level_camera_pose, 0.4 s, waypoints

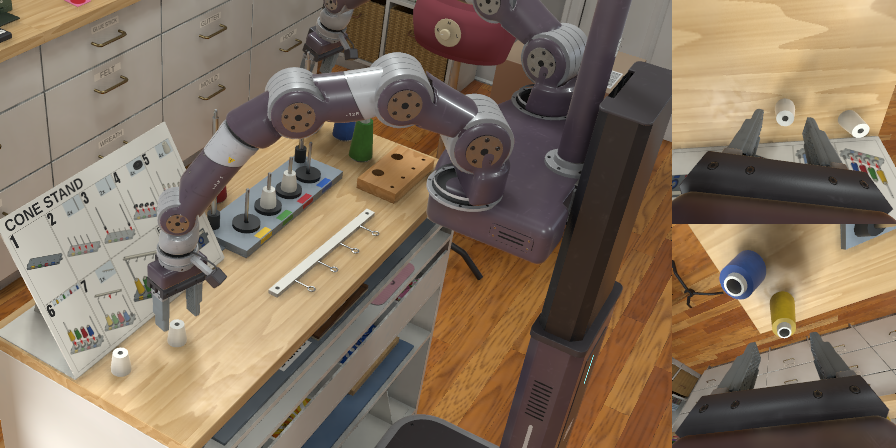R 45 1055 2060, -19 96 18, -66 0 -75, 70. L -176 1146 1276, 0 100 -1, -72 -1 -69, 56. Base. Camera 1188, 5 59 81, 100 -9 0
R511764765481596518434500425070 L456786569500600499428499431056 B500500500

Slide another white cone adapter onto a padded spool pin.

L456794569499600499428499431056
